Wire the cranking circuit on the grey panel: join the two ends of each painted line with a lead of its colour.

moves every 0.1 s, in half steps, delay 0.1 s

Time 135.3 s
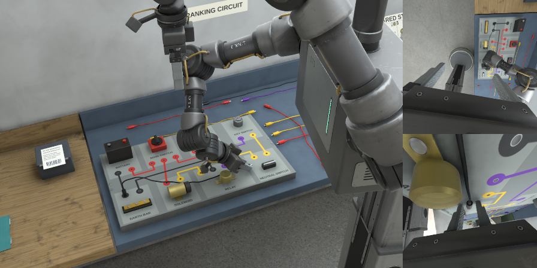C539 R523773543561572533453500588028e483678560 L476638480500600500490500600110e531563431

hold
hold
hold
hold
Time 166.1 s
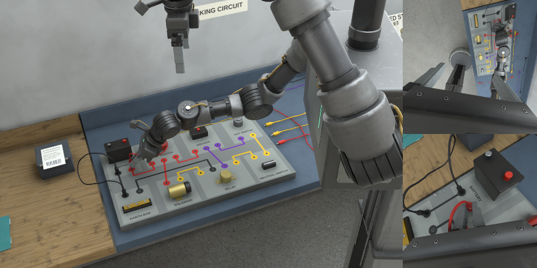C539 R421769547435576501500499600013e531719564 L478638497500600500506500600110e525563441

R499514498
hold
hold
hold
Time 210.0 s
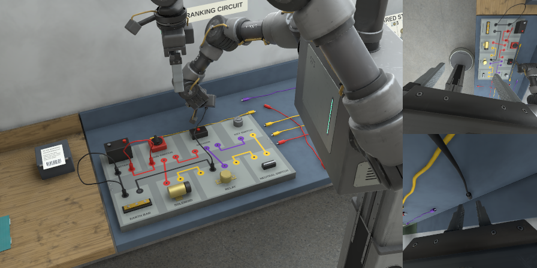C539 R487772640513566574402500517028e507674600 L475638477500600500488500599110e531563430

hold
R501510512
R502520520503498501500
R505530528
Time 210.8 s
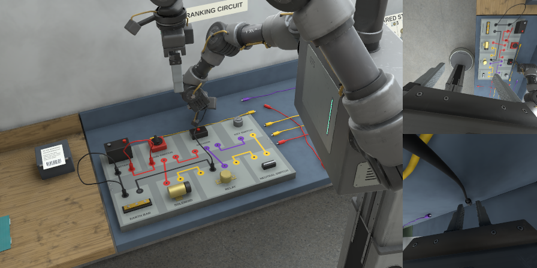C539 R488779646512565576401500516028e508679598 L475638477500600500488500599110e531563430

R499504503
hold
R500500500500500500472
R502500499
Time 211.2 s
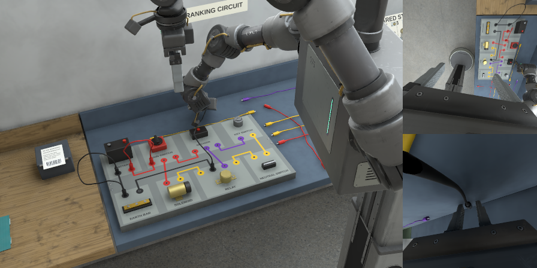C539 R488781647511565576401499515028e508680597 L475638477500600500488500599110e531563430

hold
hold
hold
hold
R502478496
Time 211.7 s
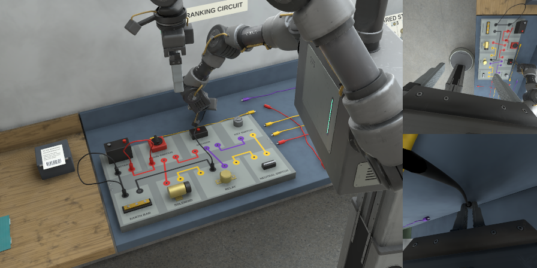C539 R488781647511565576401499515012e508680597 L475638477500600500488500599110e531563430

R504452488
R511420470496498501500
R520400447490498502500
R529394422483498507500e539408563
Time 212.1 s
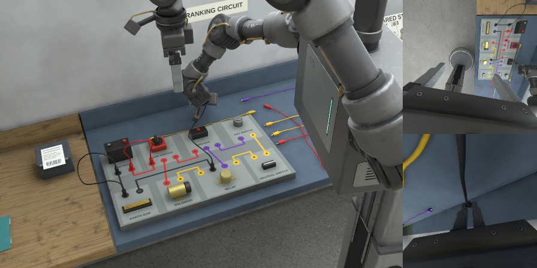C539 R489771644510566574401499514012e509673602 L475638477500600500488500599110e531563430

R528398400476502512500e536412553
R525412385469504514500e528420537
R518422375464508518500e521422527
R510438371462512519500e514434520
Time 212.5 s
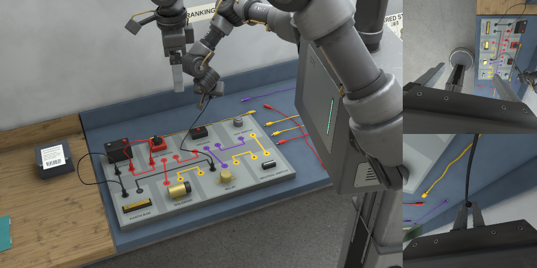C539 R494751622503580560402492516012e517653614 L476638477500600500488500599110e531563430

R498446367459514518500e508446512
R483456366458516520500e503458508
R471464367456518521500e501468504
R458472366454520522500e498480501
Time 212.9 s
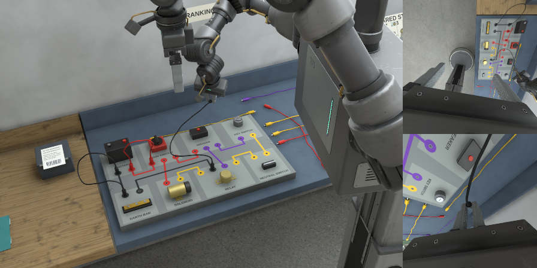C539 R493742600497592540405485527012e518646615 L476638477500600500488500599110e531563430

R448476368454522522500e492486496
R438482372454522522500
R429486374454522522500
R423492375455522524500
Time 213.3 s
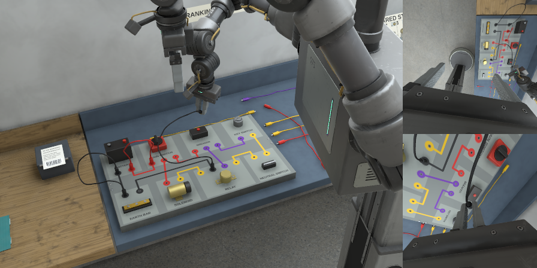C539 R481738573485598510413482547012e516643614 L476638477500600500488500599110e531563430

R420494378457522522500
R415498381460522523500
R409502383460520523500
R406508385462518522500
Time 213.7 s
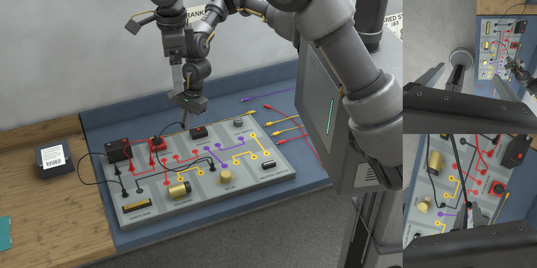C539 R468737553473596490422484561012e512645611 L476638477500600500488500599110e531563430

R403512387463516521500
R399518390464514518500
R397528394465514517500e450546449
R396550406469512514500
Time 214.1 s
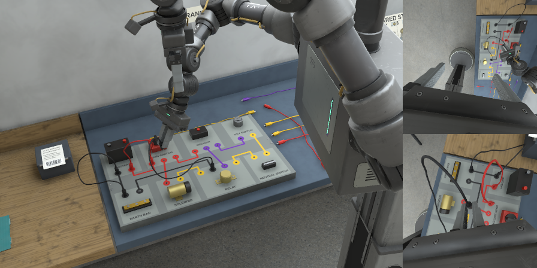C539 R450740533460587472430491571012e504652605 L475638477500600500488500599110e531563430

R402570422472508512500
R426596449477506509500
R451608475481504508500
R477598494489502505500
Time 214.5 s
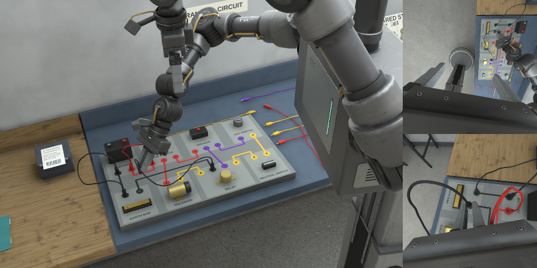C539 R432756519453578460435500576012e496668592 L475638477500600500488500599110e531563430

R491572501
R497542499
R500524500e498510490
hold
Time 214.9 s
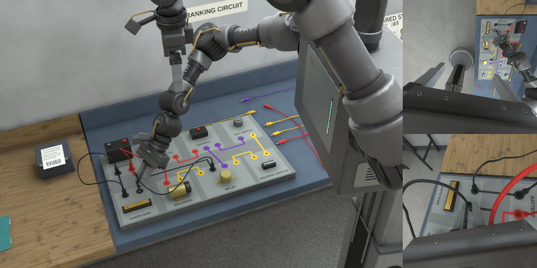C539 R431766519452577458435501576012e496675589 L476638477500600500488500599110e531563430

hold
hold
hold
R498506501
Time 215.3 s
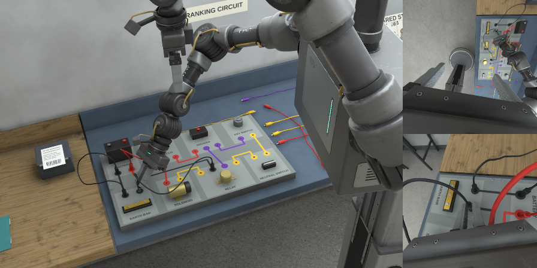C539 R431767519451577458435500576012e496675588 L475638477500600500488500599110e531563430

R497512502
R497516502
R498516501
R500516500
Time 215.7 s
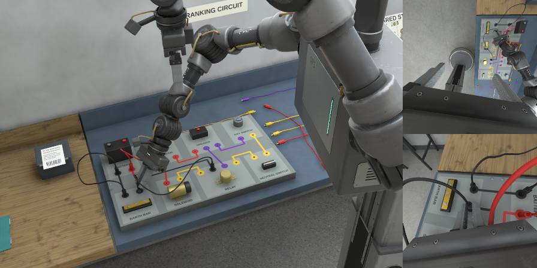C539 R430770520451577458435500576012e496677587 L475638477500600500488500599110e531563430

R502514499
R500510500
hold
hold
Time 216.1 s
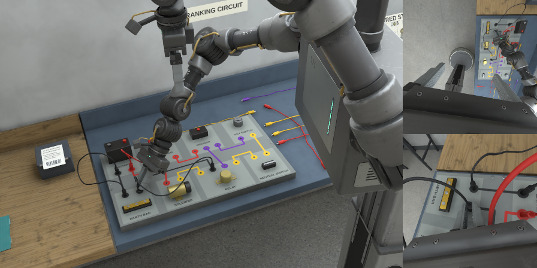C539 R431771519451576458435500576012e496678586 L476638477500600500488500599110e531563430

hold
R500512500
R501518502
R501524502
R501524502
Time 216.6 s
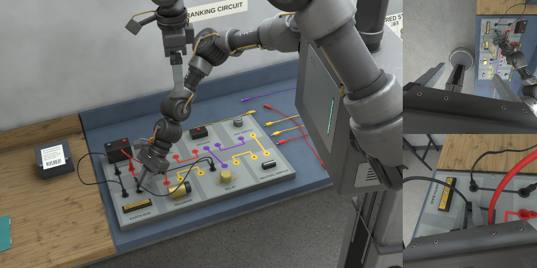C539 R431772520451576458435500576012e496678586 L476638477500600500488500599110e531563430

hold
hold
hold
R501514502
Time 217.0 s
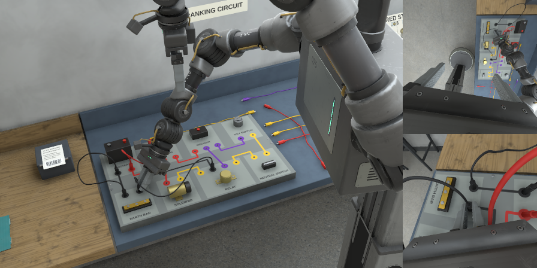C539 R431772520450576457435500576012e496679586 L476638477500600500488500599110e531563430

R501506502
R501502502
R501498502
hold
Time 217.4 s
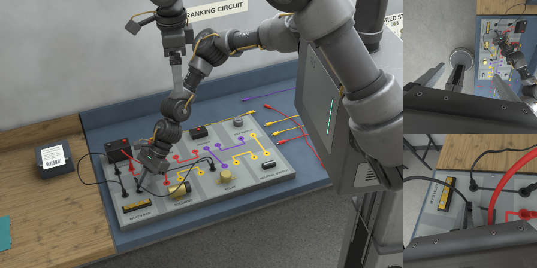C539 R431772519451576458435501576012e496679586 L475638477500600500488500599110e531563430

R500496500
hold
hold
hold
R501496502500500500516
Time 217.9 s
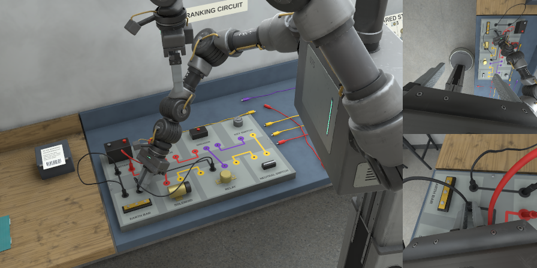C539 R431772519452577458435501576012e496678586 L475638477500600500488500599110e531563430

hold
hold
hold
hold
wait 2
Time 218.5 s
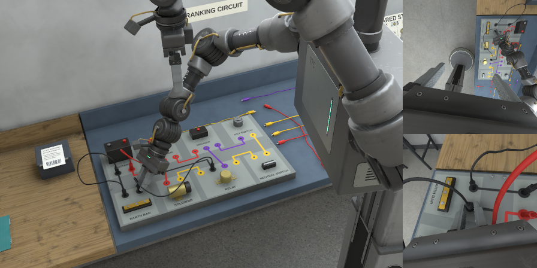C539 R430772520452577458435501576026e496678586 L475638477500600500488500599110e531563430

R502502499
R505492504
R515474511
R533450530501500502500e521460551
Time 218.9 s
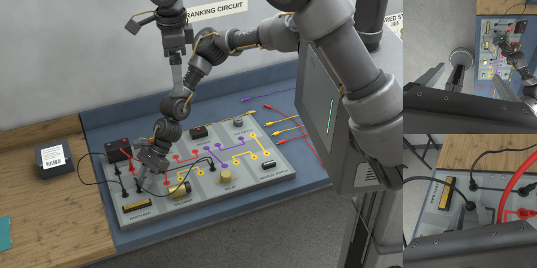C539 R432770521452577458435501576028e497677588 L475638477500600500488500599110e531563430

R560430551502498503500e541444576
R582426570508498509500e564440592
R599432583516496516500
R604450586522498524500
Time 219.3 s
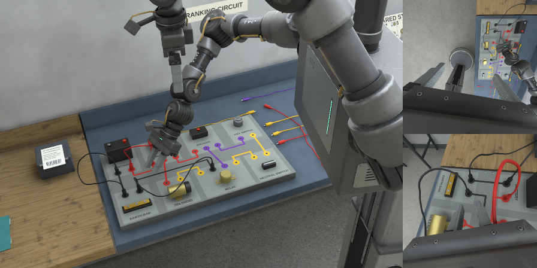C539 R443758530449577461435495576028e503669599 L475638477500600500488500599110e531563430

R608466588522500528500
R601480583523502530500
R596488579525504529500
R588494575525504526500
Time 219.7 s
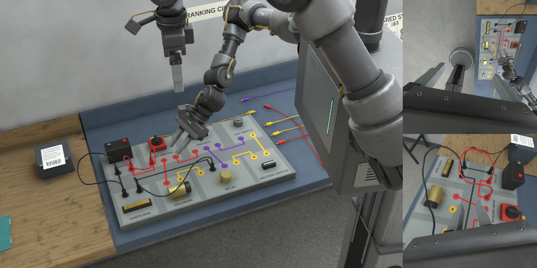C539 R462752546436571472438473573028e523664615 L476638477500600500488500599110e531563430

R583498571528506522500
R582502570530506518500e547520511
R583504571533504516500e537526504
R588506578538502513500
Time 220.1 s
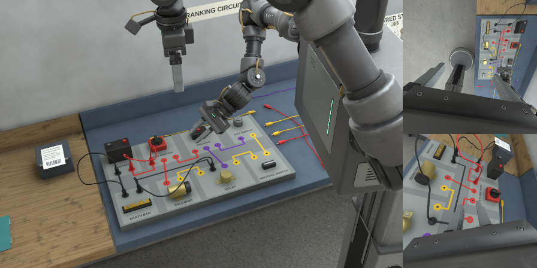C539 R478751560426566486445452568028e536666620 L476638477500600500488500599110e531563430

R594508583546500507500
R599510587552496501500e548528503
R600510589558492492500e558520506
R598510588560486485500e560506509
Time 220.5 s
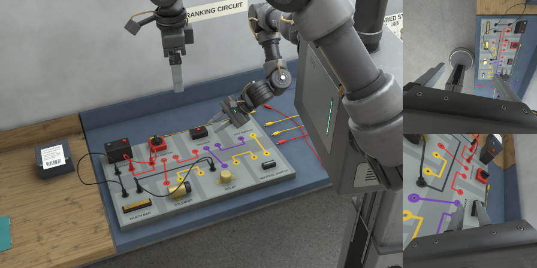C539 R496752575424565504445433550028e543670620 L475638477500600500488500599110e531563430

R599512587564482477500e558500511
R591510583563478476500e551494511
R582510577559476473500e550490509
R577510573557474470500e555486508
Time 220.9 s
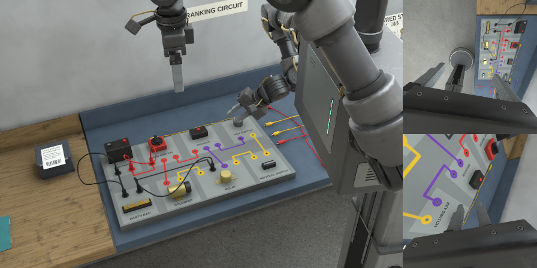C539 R516754593433570525430430509028e557669623 L476638477500600500488500599110e531563430

R581512575559470466500e558486506
R589514582561468462500e564486504
R595516588565466460500e563492503
R597520591564466458500e565496499
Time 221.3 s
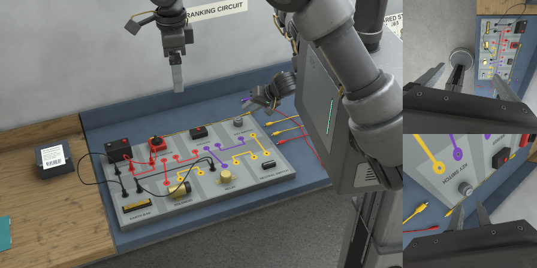C539 R529757606442572538419449473028e565667624 L475638477500600500488500599110e531563430

R594524593559468462500e561502494
R594530598555470464500e556506493
R585540594546476471500
R572550586535484476500
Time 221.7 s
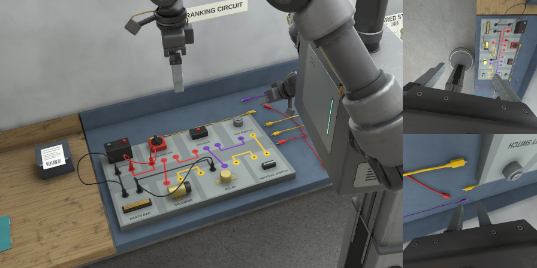C539 R547762625450568554420486442028e576666623 L476638477500600500488500599110e531563430

R547552565520492486500
R523546540508498494500
R507534517
R499520506
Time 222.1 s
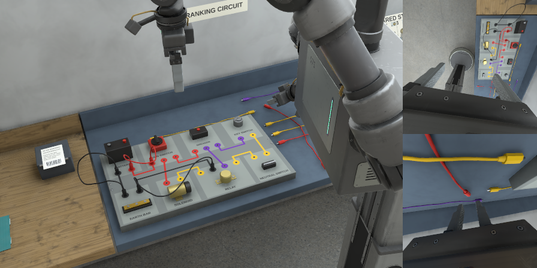C539 R556771636452565559422500437028e582672621 L476638477500600500488500599110e531563430

hold
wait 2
R500500500
hold
R498504504
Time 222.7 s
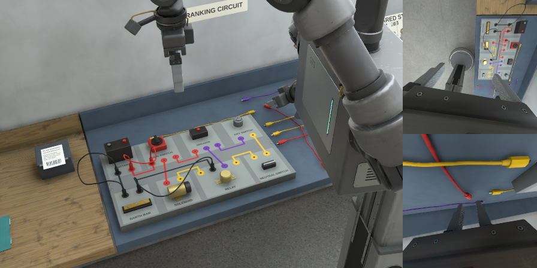C539 R555773637452565559422500437028e582672621 L476638477500600500488500599110e531563430

R492514510
R486524519503502501500
R483530521
R485530520
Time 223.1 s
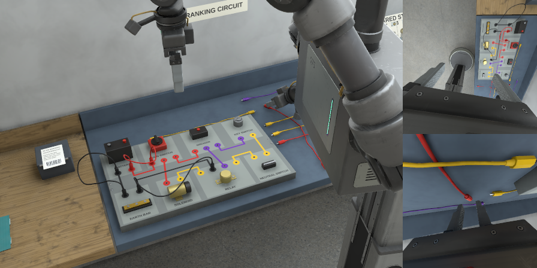C539 R554776639452564560422500438028e582674620 L476638477500600500488500599110e531563430

R487526516
R494520512
R498510504500502500500
R500502500
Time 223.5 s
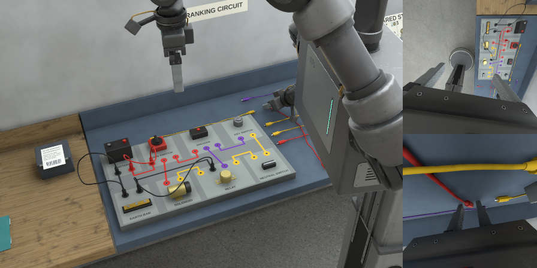C539 R552780642452564560422500438028e581676619 L475638477500600500488500599110e531563430

hold
R500498500500500500472
hold
hold
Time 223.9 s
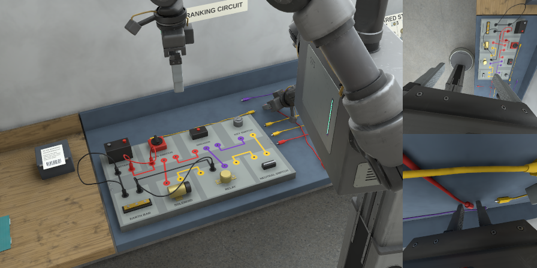C539 R552780642453564561421500439028e581677619 L475638477500600500488500599110e531563430

hold
hold
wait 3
R493480497
R483456493
